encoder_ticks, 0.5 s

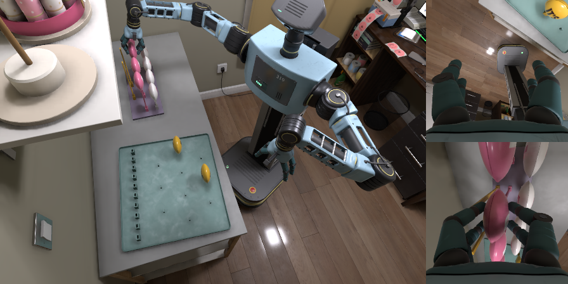R joints 121 106 -104 81 -101 89 2, 337 -687 261, 23 -12 -97, -86 45 -25, 32, tips 19 -24 130, 19 25 131, -19 26 131, -19 -25 131. L joints 82 65 -59 131 -77 110 -23, 345 222 320, 0 0 -100, 0 -100 0, 112, tips 19 66 131, 19 -66 131, -19 -66 131, -19 66 131. Torso joints 729. Base. Camera 817 348 1157, -38 -35 -86, -72 70 3
3427,3256,862,2967,894,3064,2070,32,19,-24,130,19,25,131,-19,26,131,-19,-25,131,2976,2789,1376,3539,1173,3296,1790,112,19,66,131,19,-66,131,-19,-66,131,-19,66,131,729,0,0,2048

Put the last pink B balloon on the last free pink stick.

3417,3263,847,2971,899,3040,2071,18,19,-21,129,20,18,129,-18,19,129,-18,-19,129,2976,2789,1376,3539,1173,3296,1790,112,19,66,131,19,-66,131,-19,-66,131,-19,66,131,729,0,0,2048
